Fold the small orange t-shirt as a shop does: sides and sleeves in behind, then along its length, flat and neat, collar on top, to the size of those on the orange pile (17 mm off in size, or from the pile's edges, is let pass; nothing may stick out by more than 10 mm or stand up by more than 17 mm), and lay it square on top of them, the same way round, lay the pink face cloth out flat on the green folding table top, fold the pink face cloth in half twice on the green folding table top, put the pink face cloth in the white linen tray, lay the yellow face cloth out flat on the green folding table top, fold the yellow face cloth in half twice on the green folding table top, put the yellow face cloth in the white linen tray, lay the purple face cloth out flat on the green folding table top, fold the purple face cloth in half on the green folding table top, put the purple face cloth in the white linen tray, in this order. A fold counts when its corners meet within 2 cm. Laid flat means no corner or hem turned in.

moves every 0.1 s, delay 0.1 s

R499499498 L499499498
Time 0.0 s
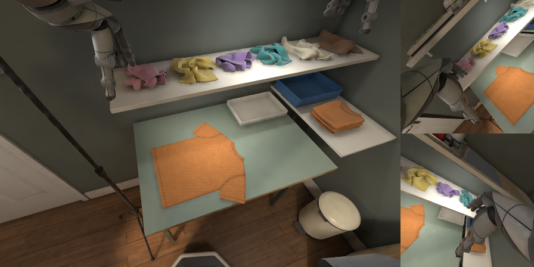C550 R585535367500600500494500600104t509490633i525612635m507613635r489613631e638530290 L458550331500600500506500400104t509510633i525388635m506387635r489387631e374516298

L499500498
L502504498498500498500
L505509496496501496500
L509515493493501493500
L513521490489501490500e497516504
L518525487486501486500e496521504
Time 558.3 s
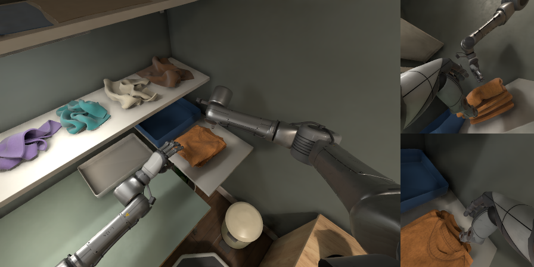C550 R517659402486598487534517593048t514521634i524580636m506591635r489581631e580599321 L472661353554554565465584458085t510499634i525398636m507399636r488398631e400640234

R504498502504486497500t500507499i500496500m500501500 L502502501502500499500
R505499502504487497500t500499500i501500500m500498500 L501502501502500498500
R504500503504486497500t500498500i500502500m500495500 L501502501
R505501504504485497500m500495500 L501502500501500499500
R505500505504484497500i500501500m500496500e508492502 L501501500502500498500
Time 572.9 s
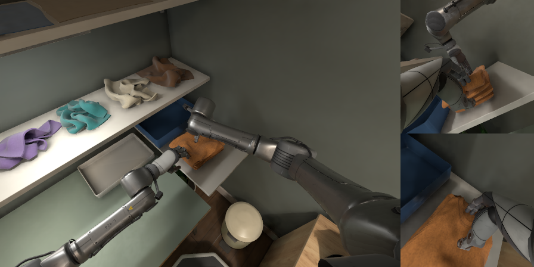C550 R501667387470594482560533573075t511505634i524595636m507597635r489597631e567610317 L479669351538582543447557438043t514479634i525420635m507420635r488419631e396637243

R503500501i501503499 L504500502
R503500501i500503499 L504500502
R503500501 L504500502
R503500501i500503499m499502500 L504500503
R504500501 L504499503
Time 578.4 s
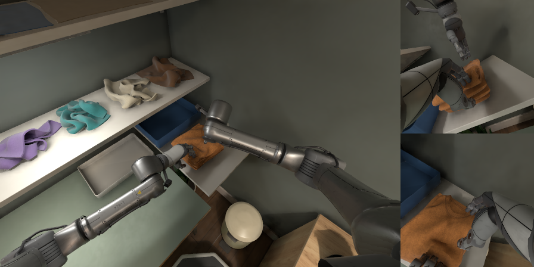C550 R511658378466594492560528575075t511505634i525597635m506597635r489597631e585613310 L485673355531591527443541429043t514479634i526420636m507420635r488419631e397634258

R500510500
R501510500
R501510500
R500510500
R500510499 Li500501500
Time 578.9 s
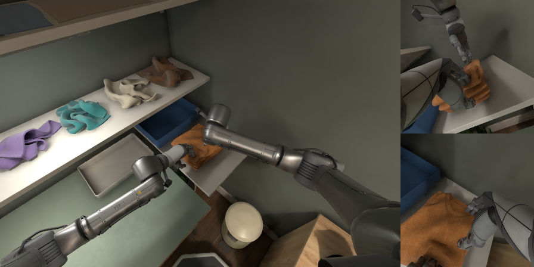C550 R511663379466594492560528575075t511505634i525596635m506597635r489597631e584614308 L485673355531591527443541429043t514479634i525420635m507420635r488419631e397634258

R500509499
R500507500
hold
hold
hold
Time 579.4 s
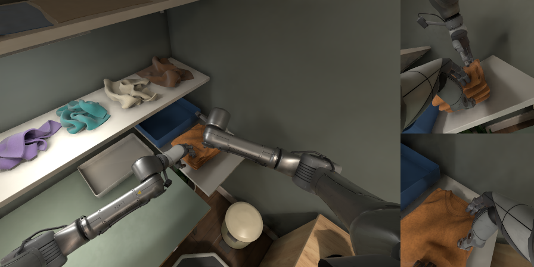C550 R511667379466594492560528575075t511505634i525596635m506596635r489596631e583616308 L485673355531591527443541429043t514479634i525420635m507420635r488419631e397634258

R501500500
R502500501r499501500
R503500501m501501501
R503500502
R504500502r500502500
R504500502r500503500
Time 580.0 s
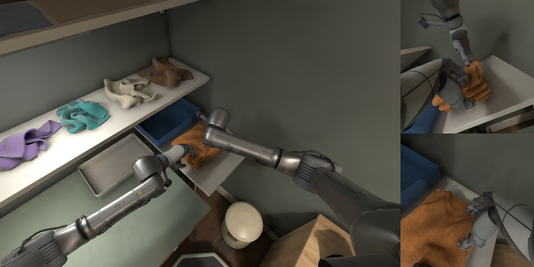C550 R512667380466594492560528575074t511505634i525596635m507595635r488596631e583615308 L485673355531591527443541429043t514479634i525420635m507420635r488419631e397634258

R503500502m500503500 Li501500500
R503500501
R503500501m499504500r500503500
R503500502r500503500
R504500502
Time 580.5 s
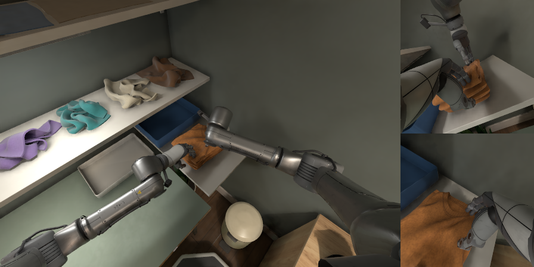C550 R513667381466594492560528575074t511505634i525596635m507595635r489596631e584615308 L485673355531591527443541429043t514479634i526420635m507420635r488419631e397634259

R504500502m500504500 Li499501501
Rr500503500
Rm500505500 Li499501500
hold
hold
R501493499
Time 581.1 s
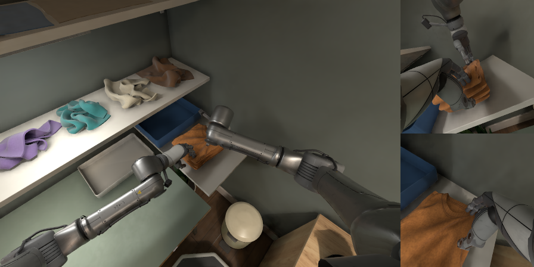C550 R515667383466594492560528575075t511505634i525597635m507596635r489597631e584615308 L485673355531591527443541429043t514479634i525420636m507420635r488419631e397634259

R500486499
R498483500r500501500e501492507
R496482500500498500500m500498500r500498500
R491485501500495498500m500497500
R485489504501491497500
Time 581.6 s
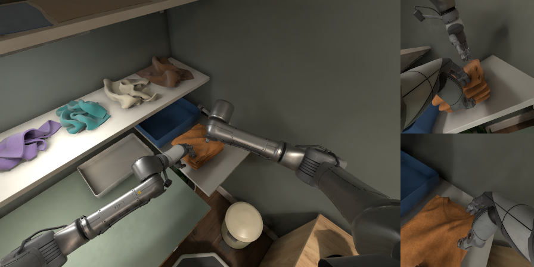C550 R513660383467594491558528576076t511505634i525597635m506599635r489598631e585612310 L485673355531591527443541429043t514479634i524420636m507420635r488419631e396634258

R481492507501488496500
R479494509501485496500 Li501500499
R480496509501485496500
R483498510500487496500
R485500510500487496500
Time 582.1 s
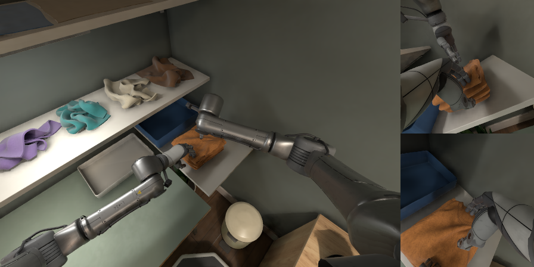C550 R503657387477596486540523589075t511505634i525597635m506597635r489597631e578607317 L485673355531591527443541429043t514479634i525420635m507420635r488419631e397634258

R486502510500487496500
R489504509500489497500 Li500500501
R490504508500491498500
R493504506501493498500 Li499501501
R495502504501495499500
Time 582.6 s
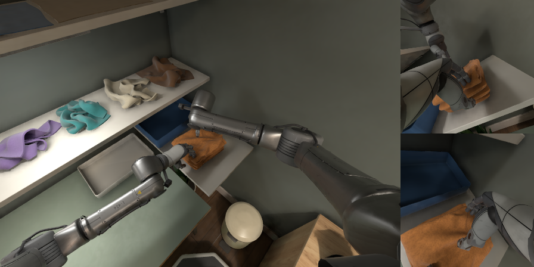C550 R497659392486597481523522595075t511505634i525597635m506597635r489597631e570602322 L485673355531591527443541429043t514479634i525419636m507420635r488419631e397634258

R498501501500497500500
R500500500
Li500500499
hold
hold
R501503499e498498502
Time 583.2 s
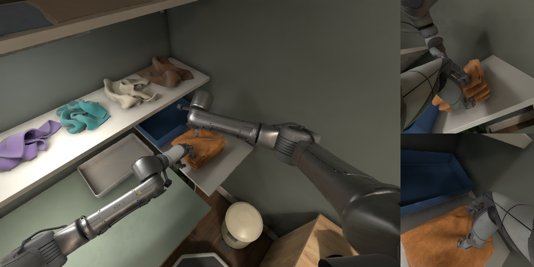C550 R496660394488597480518522596075t511505634i525597635m506597635r489597631e568601323 L485673355531591527443541429043t514479634i525420635m507420635r488419631e397634258

R501506499
R501508499
R500508498
R500508498
R501508499
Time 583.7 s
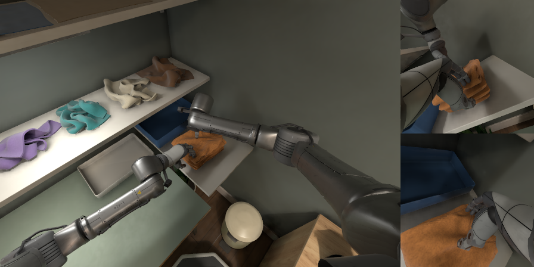C550 R496664394488597480518522596075t511505634i525597635m506597635r489597631e567602322 L485673355531591527443541429043t514479634i525420635m507420635r488419631e397634258

R501508499 Li500501501
R500507499
R500504499
hold
hold
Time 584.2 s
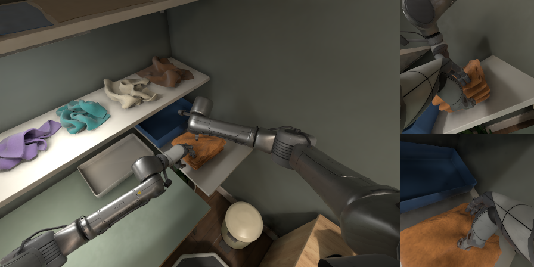C550 R496668394488597480518521596075t511505634i525596635m506596635r489597631e566603321 L485673355531591527443541429043t514479634i525420636m507420635r488419631e397634258

R501501500 Li501500499
R501501501
R500500502
R500500502i501502500
R501500502
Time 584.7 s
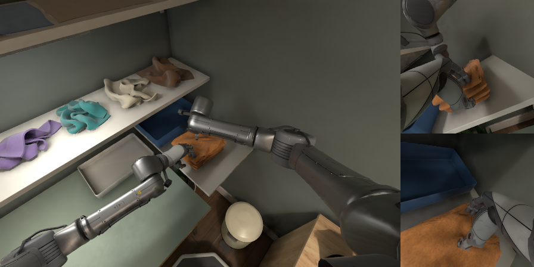C550 R496668395488597481518521596074t511505634i524595635m506595635r489597631e565603322 L485673355531591527443541429043t514479634i526420635m507420635r488419631e397634258

R501500502 Li499500500
R501500503500500500500m500503501
R501500503i500503501
R501500502i500504500 Li500501500
R501500502i500504500
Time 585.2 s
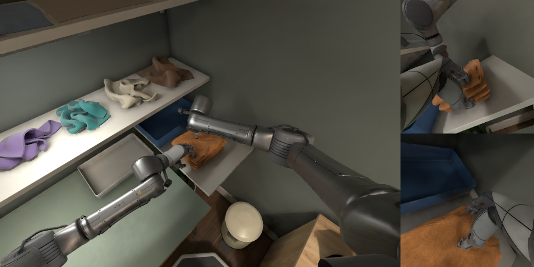C550 R496668397488597481518521596074t511505634i525595636m506596636r489597631e564603322 L485673355531591527443541429043t514479634i525420635m507420635r488419631e397634258

R501501503m500503500
R501501503i500504500
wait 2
Li500501501
Ri500503499
Rm501504500
L500496499
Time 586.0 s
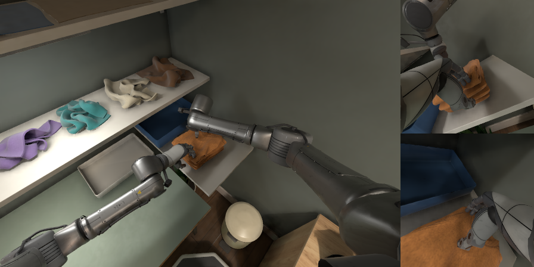C550 R496668398488597481518521596075t511505634i525596636m506596635r489597631e563602323 L485673355531591527443541429043t514479634i525420636m507420635r488419631e397634259

L500489499
Rm500503500 L501484500i500500499e492492510
L501484500e492492511
L498487502e495495508
L493494506502500502500i500499500
